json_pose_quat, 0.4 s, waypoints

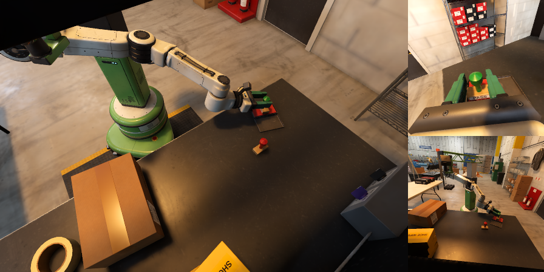R 204 828 75, -38 89 -25, 92 39 0, 45. Camera 810 688 713, -52 -11 -85, -18 98 -2
{"arm": {"position": [0.204, 0.828, 0.075], "rotation": [0.510, -0.436, -0.660, -0.339], "gripper": 0.045}}

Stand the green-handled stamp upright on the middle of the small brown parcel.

{"arm": {"position": [0.202, 0.831, 0.074], "rotation": [0.333, -0.530, -0.742, -0.239]}}
